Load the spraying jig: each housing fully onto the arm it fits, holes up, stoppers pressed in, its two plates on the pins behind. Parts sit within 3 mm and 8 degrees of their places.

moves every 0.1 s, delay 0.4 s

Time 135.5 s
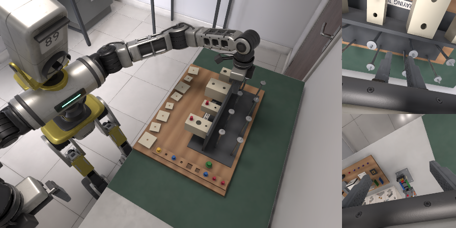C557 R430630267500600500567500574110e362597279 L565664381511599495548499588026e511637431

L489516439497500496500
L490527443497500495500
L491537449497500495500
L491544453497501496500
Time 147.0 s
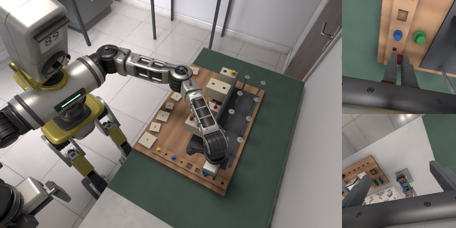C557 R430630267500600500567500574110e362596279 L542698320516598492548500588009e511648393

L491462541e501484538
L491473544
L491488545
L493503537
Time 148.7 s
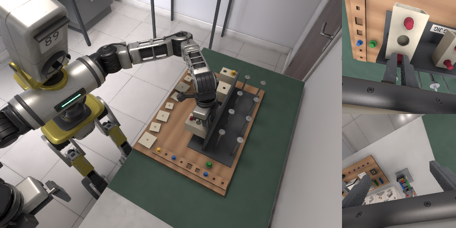C557 R430630267500600500567500574110e362597279 L535679356515598491548500588009e512642429

L502500500
L501499500
hold
hold
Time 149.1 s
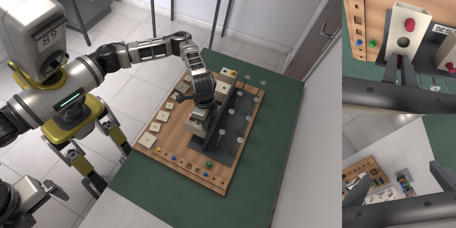C557 R430631267500600500567500574110e362597279 L535680356517598491548500588009e512643429

hold
hold
L500499500500500500517
hold
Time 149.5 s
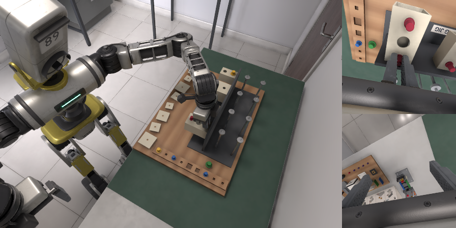C557 R430630267500600500567500574110e362597279 L535680356515598492548500588009e512643429

hold
hold
hold
hold
L500495500
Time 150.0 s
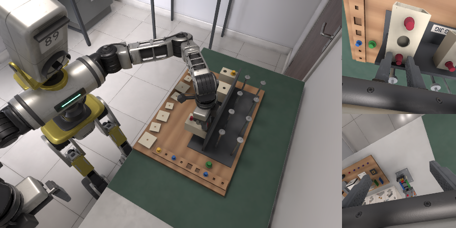C557 R430630267500600500567500574110e362597279 L535679356515598492548500588026e512643429

L500485500e500491496
L500476495501500501500e500486491
L500471486501500502500
L500478474501500503500
L501495463502500503500
L501514459502500503500
L501529462502500503500
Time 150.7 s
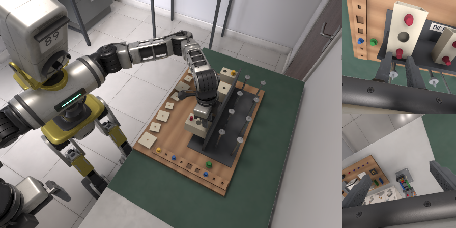C557 R430630267500600500567500574110e362597279 L535672354514599492548500588026e513638424

L500537467502500504500
L500541472502500504500
L500542474501500503500
L501542474501500503500
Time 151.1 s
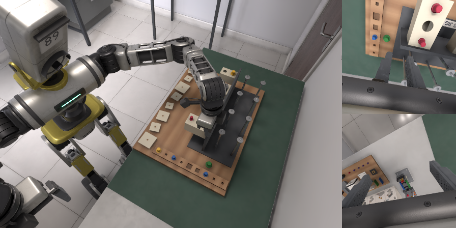C557 R430631267500600500567500574110e362597279 L535672339510599495548500588026e513638407

L500539476501500503500e493515471
L500536480501500503500e493513475
L500529486
L500522491
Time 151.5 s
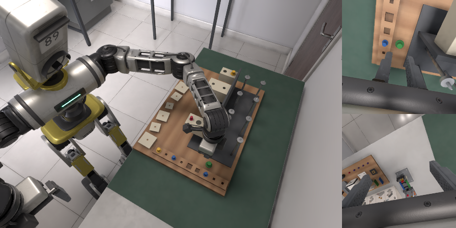C557 R430630267500600500567500574110e362597279 L535690326504600498548500588026e511646394

L500513495500500500500
hold
hold
hold
